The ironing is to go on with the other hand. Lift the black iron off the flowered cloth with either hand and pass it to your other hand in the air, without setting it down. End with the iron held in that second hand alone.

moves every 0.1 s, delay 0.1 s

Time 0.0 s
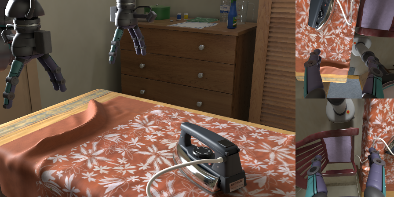C519 R455543384500600500558500582083t500450596i508549597m492549597e406487363 L488540440500600500442500418083t500550596i508451597m492451597e437481425

hold
L504504504499501499500t500496500i500504500m500504500
L510511511498502498500t500493500i500507500m500507500
L517520518497503495500t500490500i500510500m500510500
L523527524495504493500t500490500i500510500m500510500
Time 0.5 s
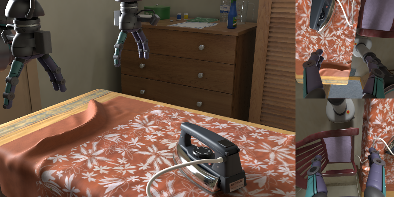C519 R455543384500600500558500582083t500450596i508549597m492549597e406487363 L491543443502600498441500420077t500545596i508456597m492456597e439481427

L527531528493506491500t500496501i500503501m500503501
L528532529492507490500t500484501i500512501m500512501
L527533528491508489500t500503499i500502499m500502499
L527532527490508489500t500502499i500501499m500501499
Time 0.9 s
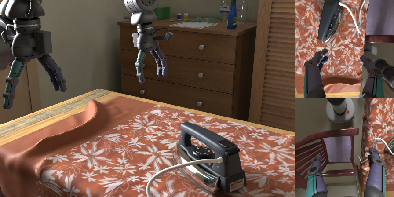C519 R455543385500600500558500582083t500450596i508549597m492549597e406487363 L503556454514598486434499425055t500532598i508467598m492467598e452482442

L526531525490508489500t500503499i500499499m500499499
L525530523489508489500t500486499i500511499m500511499
L523528521488508489500t500499500i500499500m500499500
L522528519488509489500t500502499
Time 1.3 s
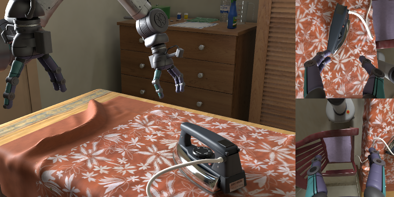C519 R455543384500600500558500582083t500450596i508549597m492549597e406487363 L514569464527591469425499434048t500530597i508471597m492471597e462490466

L521527516488509490500i500494500m500494500e511541538
L520527512488508491500e512543528
L518525508488508492500t500501500e509543522
L515521504489507493500e506540517
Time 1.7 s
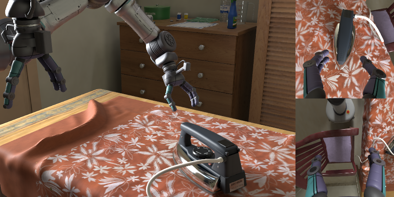C519 R455543384500600500558500582083t500450596i508549597m492549597e406487363 L523581470534579449417500444058t500535596i508465597m492465597e467507482

L511516501492505494500
L507511498494503496500
L503507497497502498500
hold
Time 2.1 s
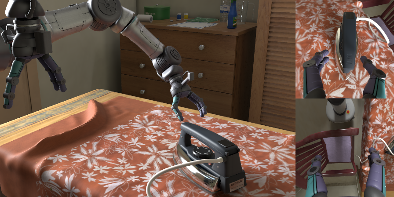C519 R455543385500600500558500582083t500450596i508549597m492549597e406487363 L528587470536570438413500450059t500535596i508465597m492465597e469522488

hold
hold
hold
L497497495499499500500
L496497490499497499500
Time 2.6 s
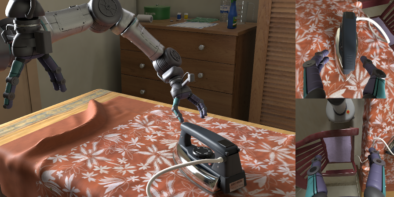C519 R455543385500600500558500582083t500450596i508549597m492549597e406487363 L528587469536570438413500450059t500535596i508465597m492465597e470523488

L501507484
L507519480t500498500i500502500m500502500
L510523481t500494500i500505500m500505500
L509519484t500495500
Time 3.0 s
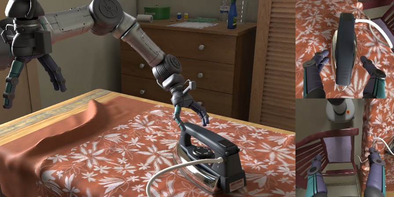C519 R455543385500600500558500582083t500450596i508549597m492549597e406487363 L529592462538569439415500448057t500534596i508466597m492466597e470524487

L507513488i500505500m500505500
L505509491i500505500m500505500
Lt500499500i500505500m500505500
L500501499t500498500i500505500m500505500
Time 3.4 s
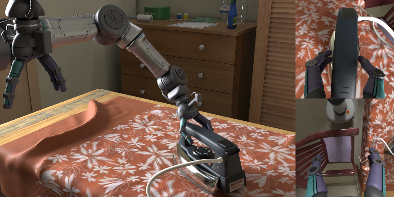C519 R455543385500600500558500582083t500450596i508549597m492549597e406487363 L532597458538569439415500448047t500530596i508472597m492472597e474530484

L500500500t500497500i500505500m500505500
Lt500496500i500505500m500505500
Lt500495500i500505500m500505500
Lt500495500i500505500m500505500
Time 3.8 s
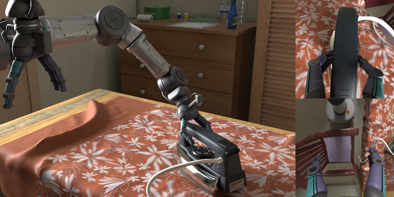C519 R455543384500600500558500582083t500450596i508549597m492549597e406487363 L532598457538569439415501448038t500527596i508478597m492478597e474530483

Lt500495500i500505500m500505500
Lt500495500i500501500m500505500
Lt500495500i500499500m500505500
Lt500495500m500505500
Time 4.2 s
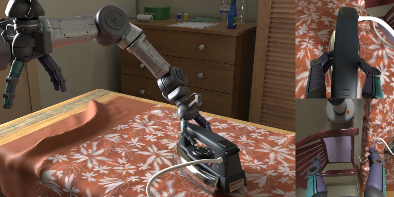C519 R455543385500600500558500582083t500450596i508549597m492549597e406487363 L532598458538569439415501448028t500521596i508480597m492483597e474530483

Lt500495500m500505500
Lt500499500i500501500m500505500
Lm500505500
Lt500501500m500505500
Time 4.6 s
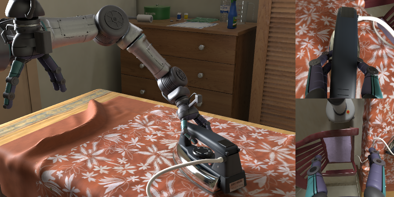C519 R455543385500600500558500582083t500450596i508549597m492549597e406487363 L532598457538569439415501448023t500518596i508478597m492489597e474530483

Lm500506500
Lt500499500m500502500
Lt500488496i500509498m500507497
Lt500481493i500514496m500511494
Lt500482493i500514496m500512494
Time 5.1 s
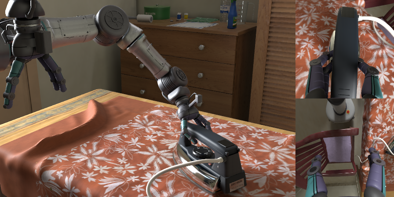C519 R455543385500600500558500582083t500450596i508549597m492549597e406487363 L532598458538569439415501448021t500518596i508480597m492492597e474530483

Lt500481491i500517494m500513493
Lt500479489i500520493m500513493
Lt500478489
L499497500t500477488i500521492m500512494
L499496500i500522492m500512495
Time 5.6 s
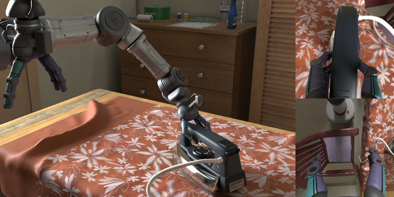C519 R456543385500600500558500582083t500450596i508549597m492549597e406487363 L532598457538569439415501448015t500515595i508481596m492497594e474531483

Lt500476486i500523491m500513494
Lt500474483i500526489m500516492
Lt500472481i500528487m500517490
Lm500516491
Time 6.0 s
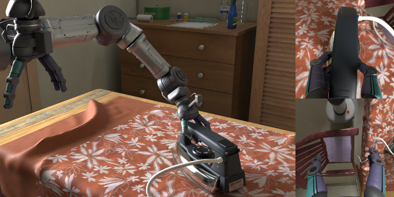C519 R456543385500600500558500582083t500450596i508549597m492549597e406487363 L532598457538569439415501448013t500513595i508481596m492498594e474530484

R502500502501503501500t500503500i500497500m500497500 L500494500t500475483i500527486
R508501505502508502500t500507500i500493500m500493500 L500488500500500500500t500481488i500524487m500510496
R515503508503513503500t500510500i500491500m500491500 L497481498500502500500
R518504511504518505500t500510500i500490500m500490500 L494473496500505500500
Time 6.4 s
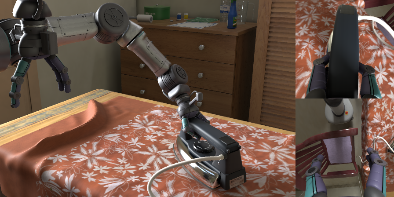C519 R458543386498600502564500577077t500455596i508544597m492544597e407488364 L532595457537570439414500448000t500506592i508488595m492504592e474529484

R518505511506522506500t500505501i500498501m500498501 L490469491499510499500
R517505510507523505500t500515501i500489501m500489501 L485465487499515499500t500480486i500523487m500511494
R516504509507523504500t500497499i500499499m500499499 L481467483498518499500
R514504509507522504500t500498499i500499499m500499499 L479473481498519500500
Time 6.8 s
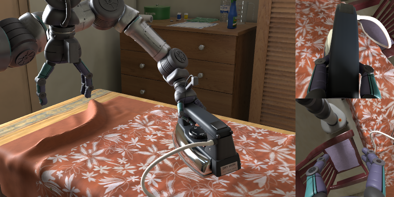C519 R466545391492599512585500553056t500467598i508535598m492535598e416495368 L527583453527570434407500463000t500504592i508491594m492504593e472520484

R513505508507522503500t500497499 L478480479498519500500t500480486i500520488m500512493
R513505507508523502500t500514500i500489500m500489500 L477483479499519499500
R512504507508523502500t500500499i500499500m500499500 L476485478499519499500
R511505508508522501500t500498499 L475487477498519500500
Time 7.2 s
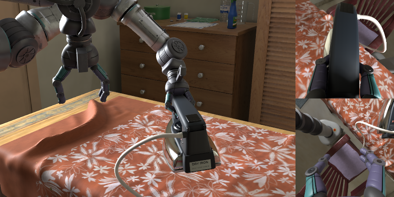C519 R472547394494596526598500522050t500470597i508531597m492531597e420500370 L517576444507569428400500490000t500504592i508492594m492505593e470513482

R510506508508522500500 L475489476498519500500
R510506507509523500500 L474491475498519500500
R509506507509523499500 L472492473498519500500
R509508508508522498500 L471492472498519500500
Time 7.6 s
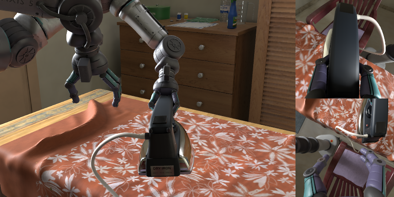C519 R477550398504592538599500488058t500465596i508534597m492534597e422502369 L506573433487568428402500518000t500504592i508492594m492505593e470509479

R508509508507521498500 L471493473498518500500
R506509507506519498500 L473495474498515501500
R504508506505514498500 L478496478499512501500
R502506504504510498500 L483496485499508500500
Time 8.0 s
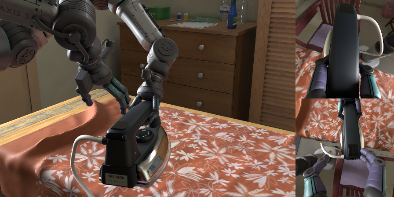C519 R481554401519588543592500460058t500465596i508534597m492534597e421501369 L494572422469568433409500541000t500504592i508492594m492505593e472506474

R501504502502506499500 L490497492499504500500
R500502501 L496497497
L499497500t500481486i500520487m500511494
hold
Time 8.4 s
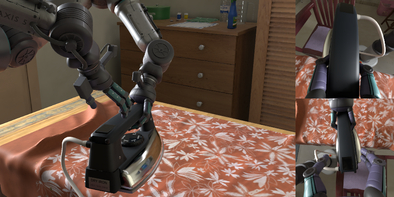C519 R482556402523587544588500453058t500465596i508534597m492534597e421501369 L490572418466568435411500546000t500504592i508492594m492505593e472505472

L499497500498500501500
hold
L500497501
hold
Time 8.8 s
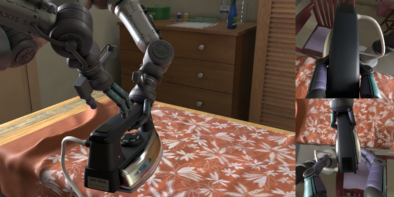C519 R482556402523587544589500454058t500465596i508534597m492534597e421501369 L490572418465567434411500546000t500504592i508493594m492505593e472506472

hold
hold
R499499501 L499498500
hold
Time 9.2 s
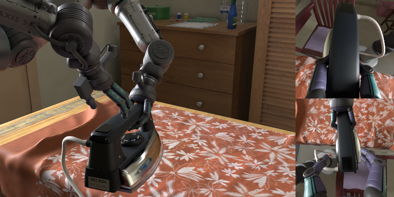C519 R482556402523587544589500454058t500465596i508534597m492534597e421501369 L490572418465567434411500546000t500504592i508493594m492505593e472506472

hold
R499499500
hold
hold
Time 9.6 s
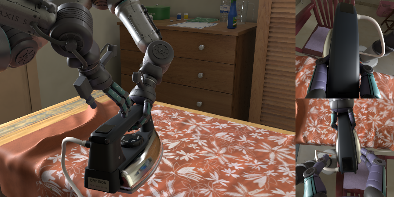C519 R482555402523587544589500454058t500465596i508534597m492534597e421501369 L490572418465567434411500546000t500504592i508493594m492505593e472506472

R501507501501499497500
R504515502502497495500
R506522506503496495500
R507525510503497496500t500503500i500499500m500499500
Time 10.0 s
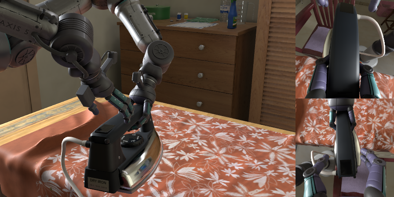C519 R483560403526585546590497456058t500465596i508534597m492534597e422503368 L490572418465567434411500546000t500504592i508493594m492505593e472506472

R506523512t500506500i500496500m500496500e511520501
R505518511e508518501 Lt500481487i500520487m500512493
R504513508i500496500m500496500e506514502
R502509505i500496500m500496500e504510502
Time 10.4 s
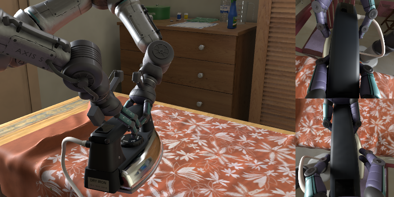C519 R486569408527583549591496458050t500470596i508531597m492531597e426511368 L490572418465567434411500546000t500504592i508493594m492505593e472506472

R500504503t500501500i500496500m500496500
Rt500502500i500496500m500496500
Rt500503500i500495500m500495500
Rt500503500i500495500m500495500
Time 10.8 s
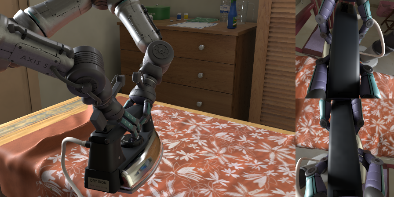C519 R486571409527583549591496458044t500471596i508527597m492527597e427513368 L490572418465567434411500546000t500504592i508493594m492505593e472506472

Rt500505500i500495500m500495500
Rt500505500i500495500m500495500
Rt500505500i500494500m500494500
Rt500505500i500494500m500494500
